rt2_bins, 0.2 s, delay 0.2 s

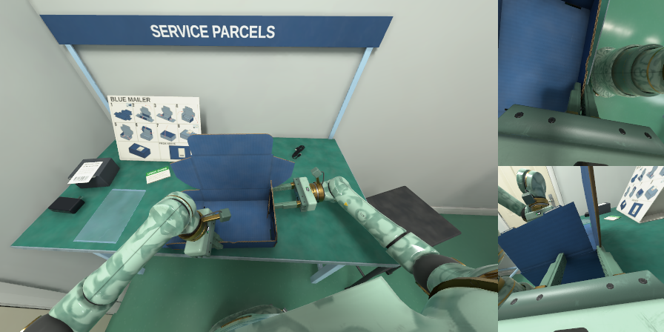R 422 -193 100, 20 97 -12, 98 -20 -2, 58. L 335 20 62, -7 -33 -94, -96 28 -3, 4. Base. Head -15 46. Camera 139 -21 586, 67 -18 -72, -26 -96 0

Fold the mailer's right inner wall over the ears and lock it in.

0 127 125 129 128 128 128 121 128 128 128 128 128 128 255 128 128 128 128 128
